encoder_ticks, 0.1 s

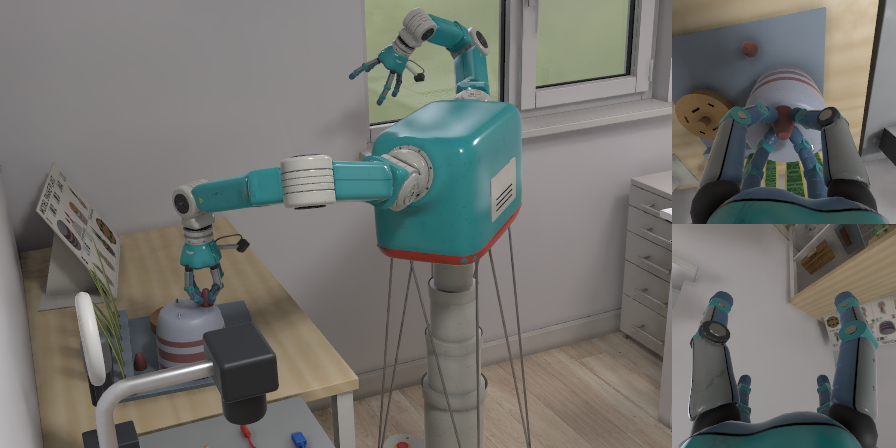R joints 97 91 -35 139 105 -98 30, 329 -278 434, 64 1 -76, 53 72 46, 126, tips 0 -73 123, 72 0 123, 0 72 123, -72 0 123. L joints 22 108 -33 106 104 -74 1, 344 554 162, 1 1 -100, -98 19 0, 19, tips 0 18 123, 18 0 121, 0 -15 122, -13 0 122. Torso joints 437. Base. Camera -674 1853 920, 44 -82 -35, -89 -46 -5
3151,3086,1649,3631,3246,933,2384,126,0,-73,123,72,0,123,0,72,123,-72,0,123,2299,3280,1677,3250,3232,1209,2061,19,0,18,123,18,0,121,0,-15,122,-13,0,122,437,0,0,2048

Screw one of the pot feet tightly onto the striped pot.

3152,3087,1649,3632,3247,933,2384,126,0,-73,123,72,0,123,0,72,123,-72,0,123,2292,3280,1680,3254,3231,1209,1796,4,0,1,114,-2,1,111,0,8,108,10,1,108,437,0,0,2048
